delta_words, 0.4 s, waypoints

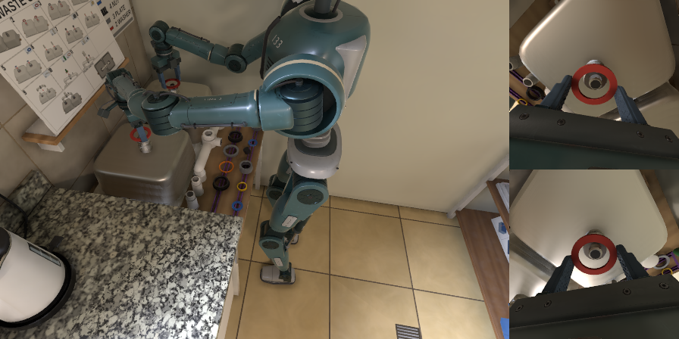R -338 707 1075, 1 100 -1, 61 1 79, 70. L -388 705 758, 0 100 1, -54 -1 84, 71. Base. Camera 927, 2 77 64, 100 -2 0

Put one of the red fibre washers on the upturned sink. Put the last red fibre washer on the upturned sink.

R right 2 down 30 away 1 tipaway 0 close 12 L left 2 down 31 away 2 tipaway 0 close 13 B500500500
